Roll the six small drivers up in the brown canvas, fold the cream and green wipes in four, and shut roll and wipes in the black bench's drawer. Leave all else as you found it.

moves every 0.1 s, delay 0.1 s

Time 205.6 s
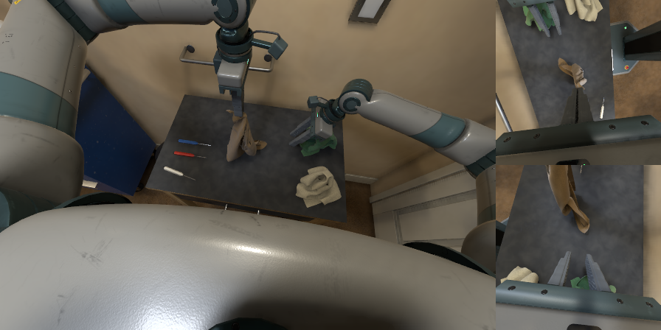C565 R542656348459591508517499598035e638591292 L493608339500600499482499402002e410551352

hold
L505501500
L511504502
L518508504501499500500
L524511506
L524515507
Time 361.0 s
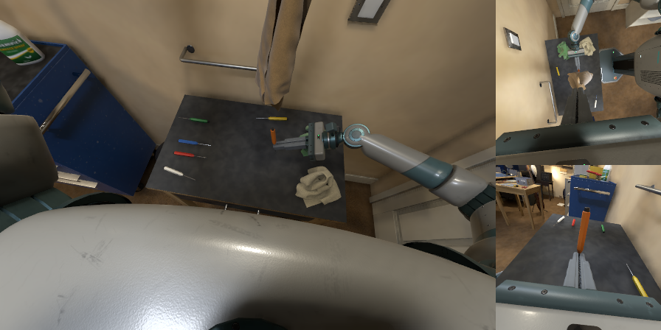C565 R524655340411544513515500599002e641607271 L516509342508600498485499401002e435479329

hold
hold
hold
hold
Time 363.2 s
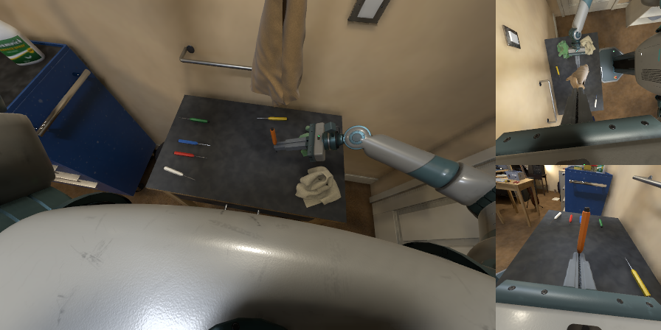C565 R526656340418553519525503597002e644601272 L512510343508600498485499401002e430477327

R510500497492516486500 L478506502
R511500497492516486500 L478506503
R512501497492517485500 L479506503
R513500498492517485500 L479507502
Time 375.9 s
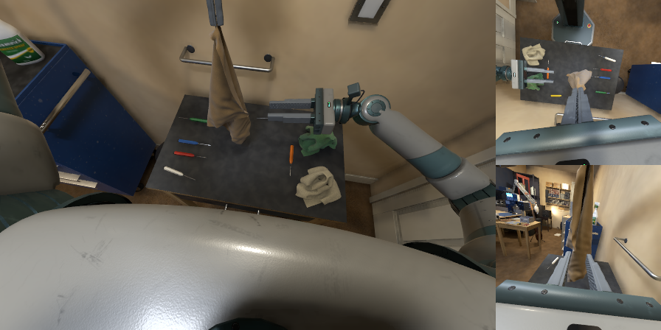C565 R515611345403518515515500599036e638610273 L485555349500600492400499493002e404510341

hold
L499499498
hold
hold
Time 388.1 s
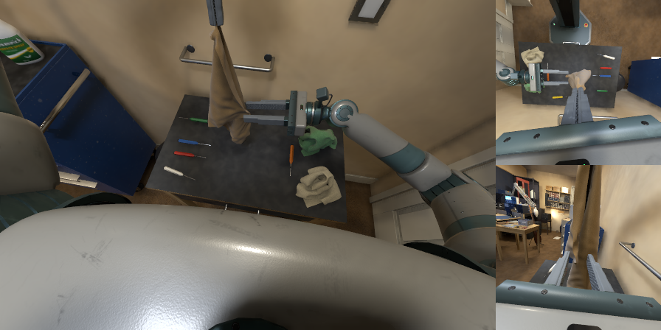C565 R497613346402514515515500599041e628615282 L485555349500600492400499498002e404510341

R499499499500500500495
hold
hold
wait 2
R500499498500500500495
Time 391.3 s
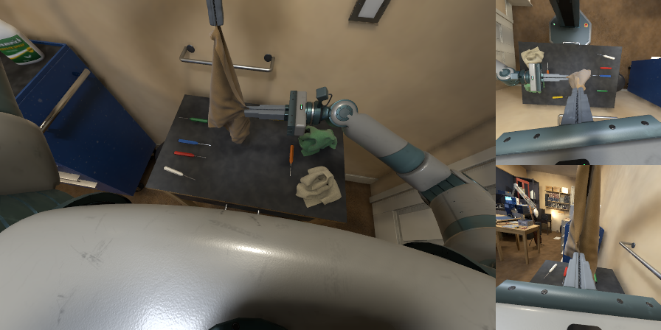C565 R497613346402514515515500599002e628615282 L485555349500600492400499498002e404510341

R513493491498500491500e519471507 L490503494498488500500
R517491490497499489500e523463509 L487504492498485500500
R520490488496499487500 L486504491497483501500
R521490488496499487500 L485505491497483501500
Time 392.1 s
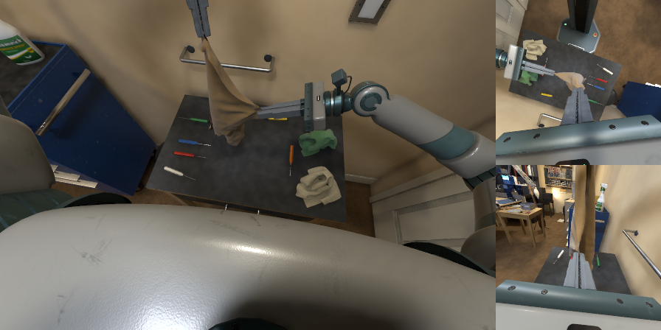C565 R508609340408537512515504599002e640596286 L477558345502599487406497467002e395511338

R518485487496499486500 L488509492497482500500e484503492
R517484487496499486500 L489510492497482500500e484503492
R516484487496499487500 L490511491497482500500
R515483487496499487500 L490511491497482501500
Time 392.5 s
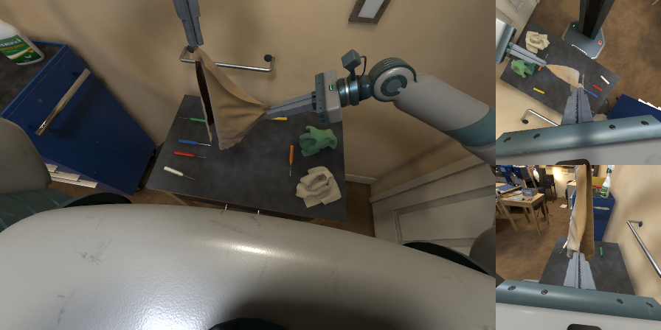C565 R515603335416553508514507599002e645582289 L473562342505599484416495445002e388512334

R515483487495499487500 L491512491497482501500
R515482487495499487500 L492513491497482501500
R514481488495498487500 L493514491497482500500
R512480488496498487500 L494514490497482500500
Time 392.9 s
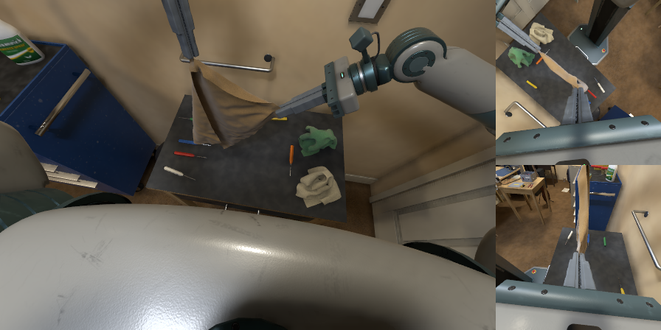C565 R520598331425566505515510598002e645572292 L470566339507598482430492429002e383515332

R511480488496498487500 L495515490497482500500
R510480488496499486500 L496515490497482501500
R510479488496499486500 L497516491497482501500
R509478488496499486500 L498516490497482501500e491504495
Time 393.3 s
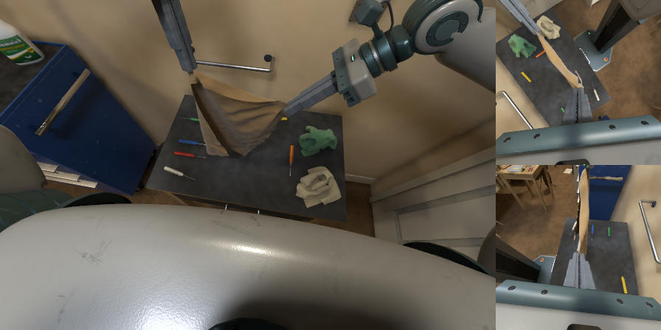C565 R524591328436577500515512598002e643561298 L469572337511597480447489416002e379517330

R508478488495499487500 L499516490497482500500
R506478489495499487500 L500516490497482500500
R505478489495499487500 L501517489497482501500
R505479489496499487500 L502516490497482501500
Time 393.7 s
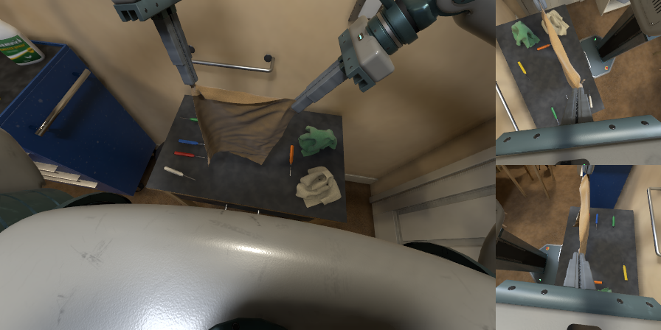C565 R527584324448585495516515598002e638550304 L469578334515597480466486407002e376519328

R504482491497499489500 L501513491497485500500
R503486493497499492500 L501510493498489500500
R502491495498499495500 L501505495499494500500
L501502497
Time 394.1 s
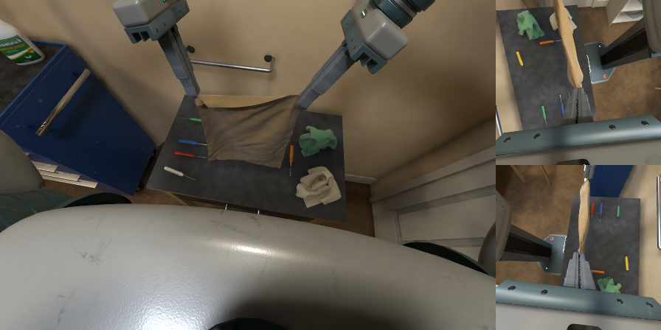C565 R528579322458591492517516597002e635544308 L469582331517596479481483403002e374520327

hold
hold
hold
hold
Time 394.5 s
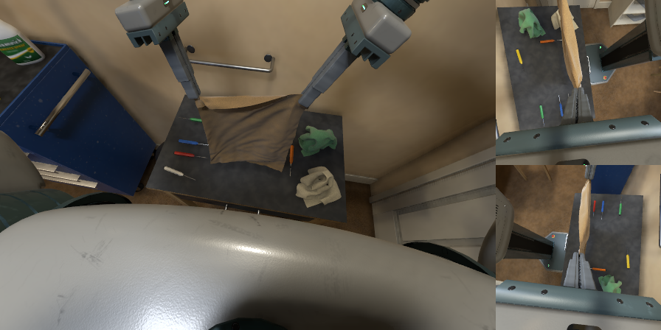C565 R528578322460591491517517597002e633542309 L469583331518596479483482403002e374521327

hold
hold
hold
R501499498
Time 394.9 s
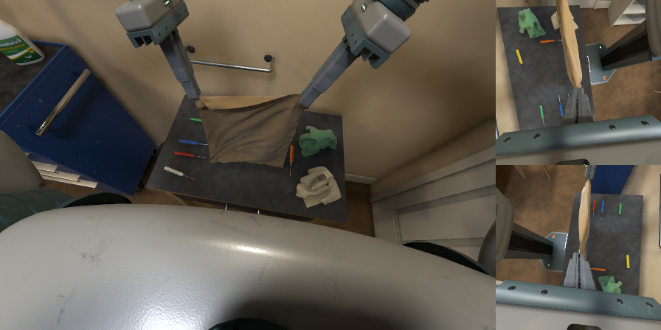C565 R529578322460591491517517597002e634542309 L469583331518596479483482403002e374521327

hold
hold
hold
R500500499
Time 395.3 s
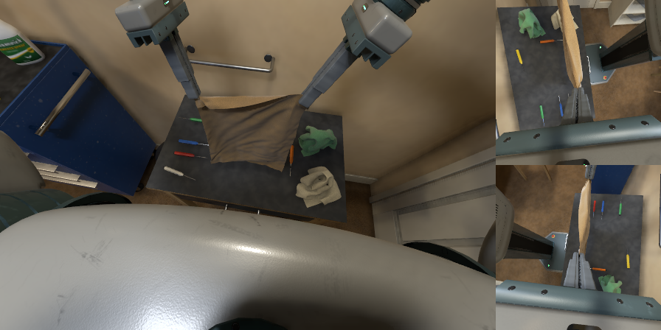C565 R529578321460591491517517597002e634542308 L469583331518596479483482403002e374521327

hold
hold
hold
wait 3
R500501493498500500500 L499502493498499500500
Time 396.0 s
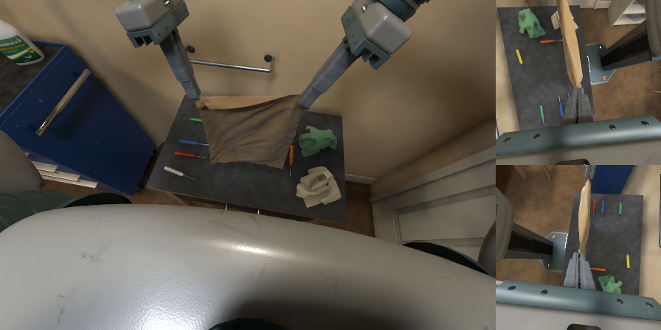C565 R529578321460591491517517597002e634542308 L469583331518596479483482403002e374521327

R499504487495500501500e500502499 L498504487495499501500
R497507479491500501500 L497507479492499502500e501504502
R496509474489500502500 L496509473489500502500e501506503
R496510470487500502500 L496511470487500502500e502508504
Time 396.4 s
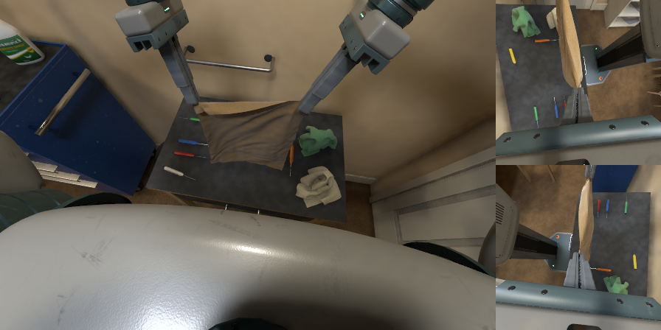C565 R528580316459590483517525595002e634543308 L468585326516595472484475405002e374522328

R496511469487499502500 L495511469486500502500
R496511469486499502500 L495511469486500502500
R495511469486499502500 L495511469487500503500
R495511469486500501500 L495511468487500503500
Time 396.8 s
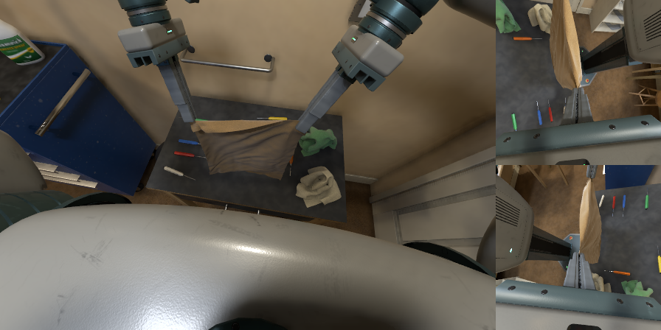C565 R526584306458585469515540590002e635549308 L467589315514589457485460410002e374526329

R495511469486500501500 L495510468487500503500
R496511469487499502500 L495510468486500502500
R496510469487499502500 L495510469486500502500e499513503
R496510469486499502500 L495511469486500502500
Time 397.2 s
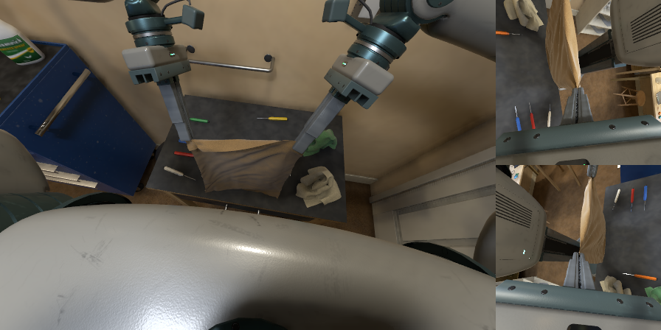C565 R525587297457580458514552584002e634553308 L465592306512583446486447416002e373529330

R496510470487500502500 L496510470487500502500
R496508475489500501500 L497508474489500502500
R497506481492500501500 L497505481492500502500
R499503488 L498503488
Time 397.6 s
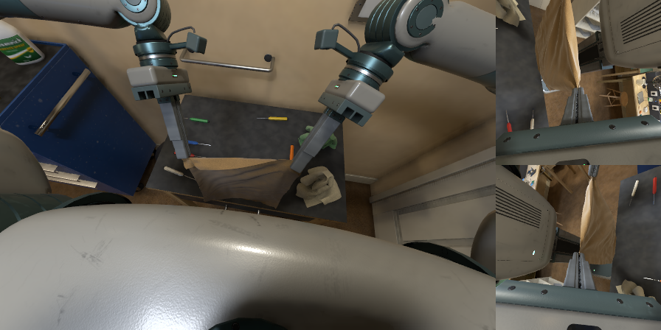C565 R523591287456571446513565575002e634561307 L464596297510574433487435425002e373535331

R500502494497500500500 L499502494
R501505502 L501505501
R502510508 L502509508501500500500
R503517516500499499500 L503516515
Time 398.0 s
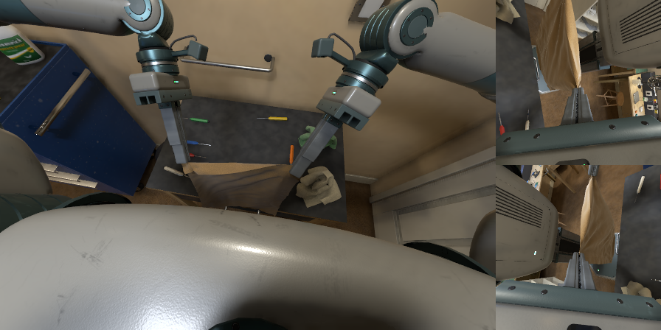C565 R524592287455570444513567573002e635562307 L463597296509573432488433426002e374535331

R504522521501499499500e497509501 L504521521502500500500
R504525525502499499500 L504524524503500500500
R505526526502499499500 L504525524504500500500
R505527526502499498500 L504525524505500500500e510508508
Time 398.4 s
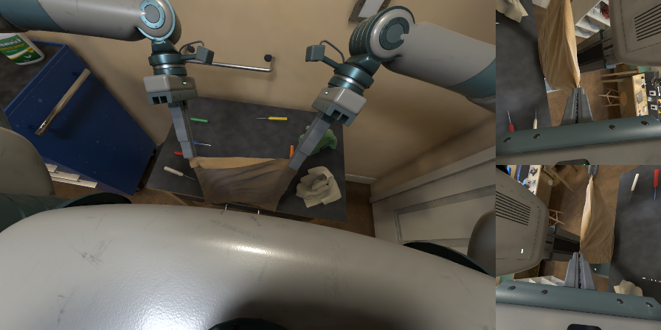C565 R525600294457570444513567574002e634566307 L465604303509574434487435425002e375539333

R505527526503499498500 L505525524505500500500e509507508
R505528526504499498500 L505525525506500500500e510507508
R505528526504499498500 L505526524506501500500e509508508
R505528526504499498500 L504526525506501499500e509508507
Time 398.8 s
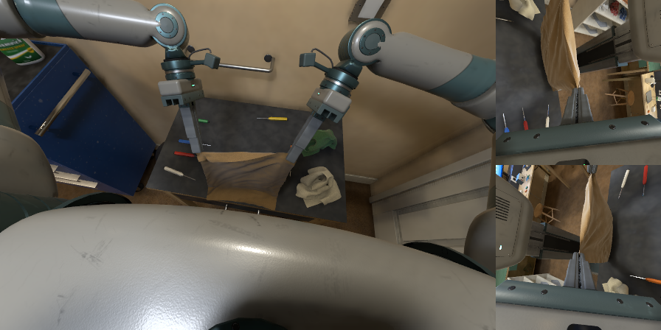C565 R526611305459573445513564576002e632571308 L466614313509578438487439421002e379543336

R506527526504500498500 L504526525506500499500e510508507
R505527526504500498500 L504525525506500500500e510510507
R505527526504500498500 L504525525507500500500e510509507
R505527526505499498500 L505526525507500500500
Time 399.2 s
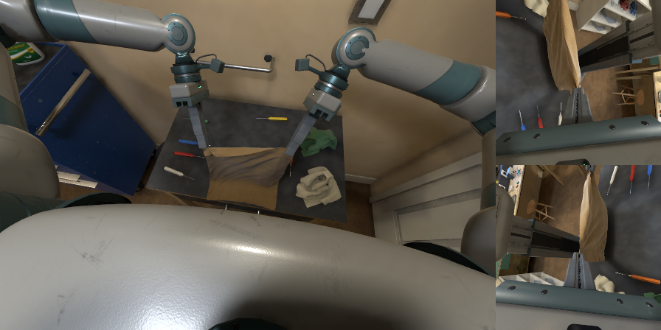C565 R528620314461576448514561578002e630574309 L468623322509582443486445418002e382545338

R506527527505499497500 L505525525507500499500
R505528527506499497500 L505526525508500499500
R505528527506499497500 L504526525509501499500
R505528527507499497500 L504526525509500499500
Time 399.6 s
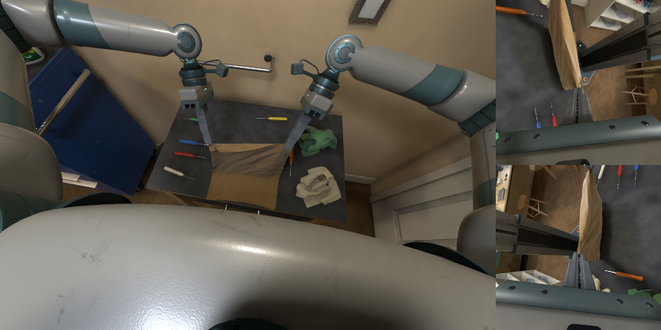C565 R530630323464580452514556582002e626577311 L469632330510586450485452414002e385549340

R505528527507500497500 L505526525509500499500
R505528527507500497500 L505526525509500499500
R505527527507500498500 L505526526510500499500e509508505
R505527527507499498500 L504526526510500499500e509506505
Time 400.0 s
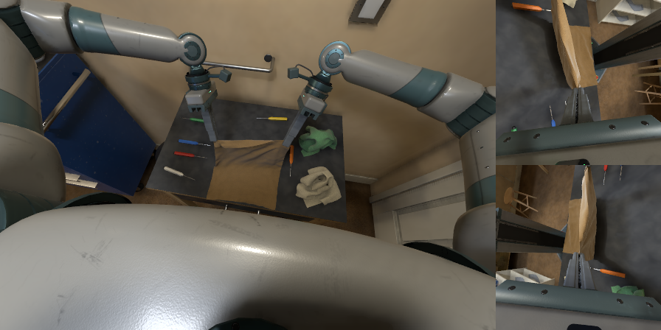C565 R531638332466584457515550585002e624579312 L471640338511590458485459410002e386552341

R505527527508499498500e490505506 L504526526510500499500
R505528527508499497500 L504526525509500499500
R506527527507500497500 L504526525509500499500
R506528527507500497500 L505526525509500499500
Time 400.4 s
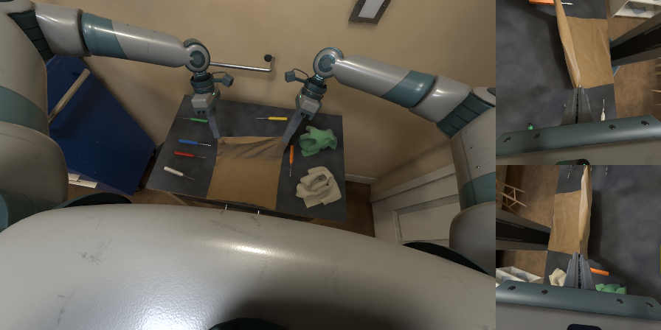C565 R533647341469588463515543589002e621581313 L472649347512594467484469406002e389554343

R505527527507500497500 L505525526509500499500
R505528527507499497500 L505525526509500499500
R505528527507499497500 L504525526509500500500
R505527527507500497500 L505526525509500499500
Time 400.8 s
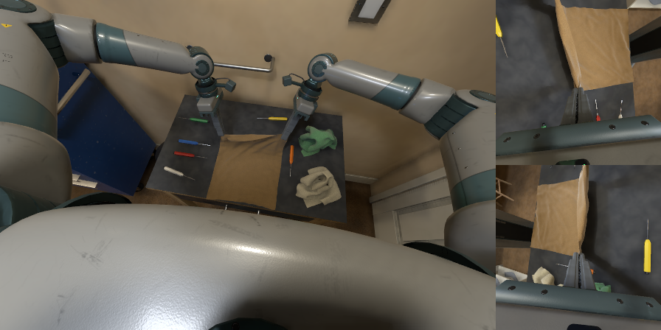C565 R535659352472591470516535592002e616584315 L474660357512597477484479403002e393559344

R505527527507500497500 L505525525509500499500
R506526528507500497500 L505524526509500499500
R506525528506500498500 L505523527509500500500
R506523530506500498500e481505509 L505522528508500500500e514511506
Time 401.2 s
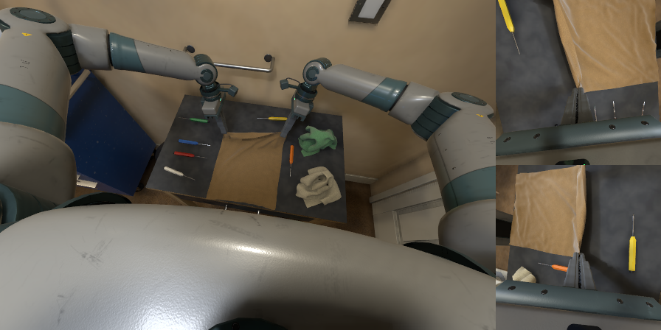C565 R536668362475594476517528595002e612588317 L475668366513598487484489402002e396564345

R506522531505499497500 L505521529507500500500e515510505
R506521532505499497500 L505520529507500499500
R506520530504500497500 L505519529507500499500
R505517525504500498500 L504516524506500500500
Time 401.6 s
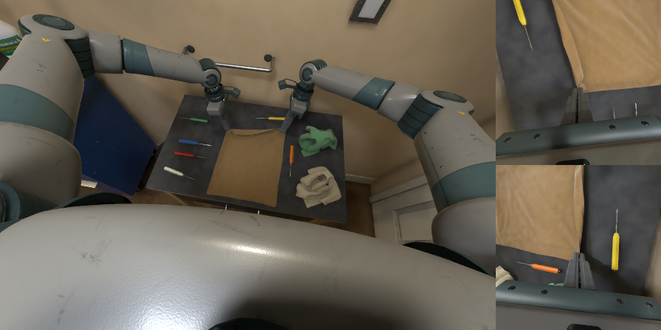C565 R538675372478596480516523596002e604589320 L477675376514599494484496401002e401567347

R504512519 L503511518505500500500
R503507511502500499500 L502506510
hold
hold
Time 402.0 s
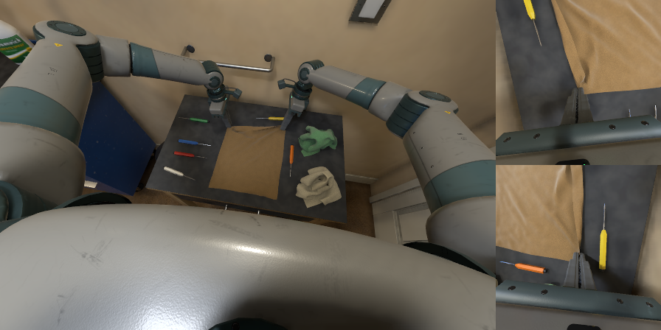C565 R539679377479596482517521596002e601590321 L478679381514599498484500401002e403569347

hold
hold
R500499500501500500514 L501499500500500500514
R500499501501500500516 L501499501500500500516
R501499502 L501499502
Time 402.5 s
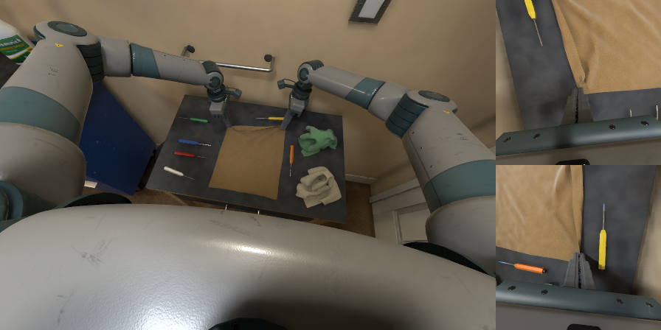C565 R539679378479596483517521596015e601590322 L478679381514599498484500401018e403570347

R501497503500500500504 L500498502
R501486508502499498500 L497491505
R502476513504498495504 L493483508500500500504
R502473515508496491500 L489477508
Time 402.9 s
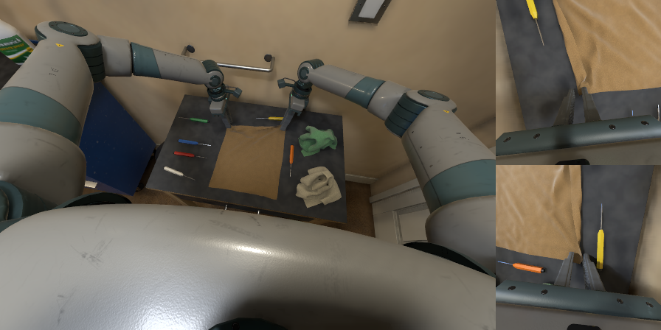C565 R539678379480597484517520597022e600590322 L478678382514599498483500401018e403569347

R502477514510495488504 L486474505
R502481513512494487500 L485474502e487483497
R502483511512494487500 L486476499
R502488508509496491500 L489483499
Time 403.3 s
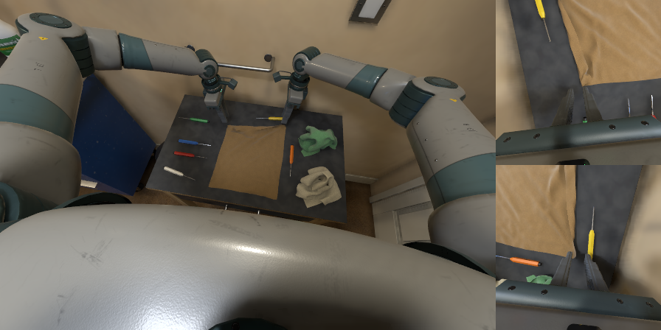C565 R540670384492599493513508599030e599583325 L474671385514599498483500401022e399565346

L495491498500500500503
R501497501
hold
hold
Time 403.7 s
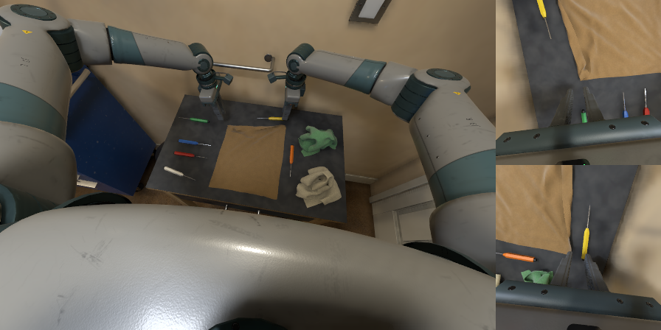C565 R541667387500600501510499599030e599580326 L471667385514599498484500401025e396562345

hold
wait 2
R502509508499496500500e487503504 L488500501500500502500
R503519515499493500500e478508506 L475503503501500505504
R502525515e476512505 L457506505501500508500
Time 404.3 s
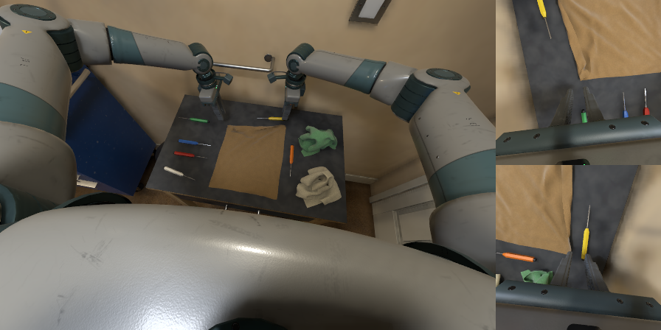C565 R541669388500600500508500600030e596580327 L469667385513599498484500401025e395561345

R500524508 L446508506501501509500
R501522503 L446512505501500509500
R501520500 L455516504501500508500
R501514499 L472522502
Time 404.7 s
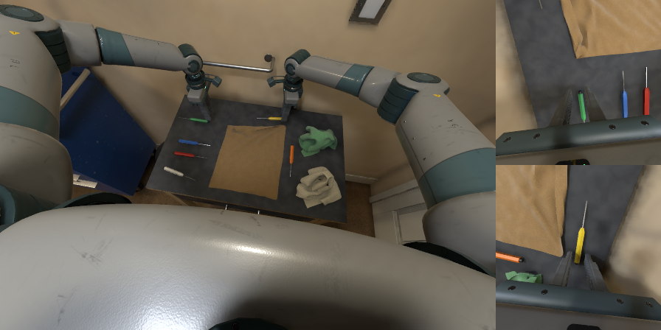C565 R541677391500600499504501600030e592584327 L454670387505600499483500401029e391561343

R501507499 L486525501
L496522500
L500517499e510509504
Le507504503
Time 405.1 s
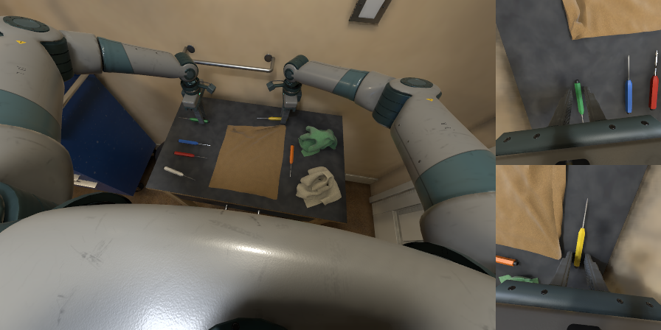C565 R541680391500600500504500600030e591586327 L447678388500600499483499401029e390565342

L501503499
hold
R501499499500499500470 L501499499501500500471
hold
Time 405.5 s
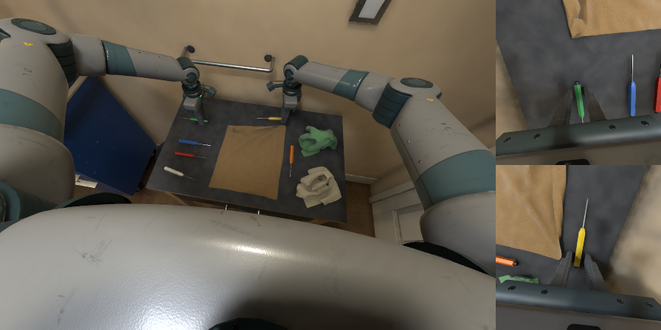C565 R541680391500600500504500600030e591586327 L447680388500600500483500401029e392566342

hold
hold
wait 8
R499489493 L502494496
R497479485501501500500 L503488493
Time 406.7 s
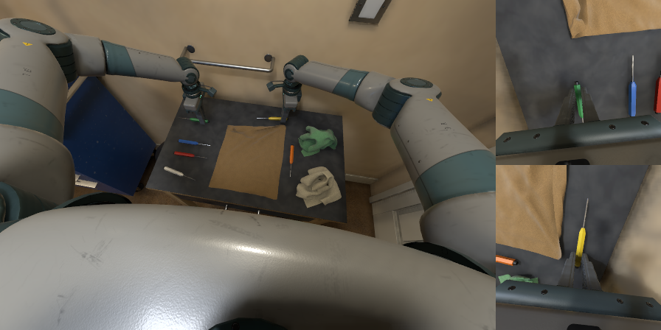C565 R541680391500600500503500600014e591586327 L447680388500600500483500401014e391566342

R493473471501502500500 L504481489
R488475458500503500500e524490494 L505476486
R483483447499504500500e521494493 L507476481499501500500
R480491441499504500500e517500493 L509479478
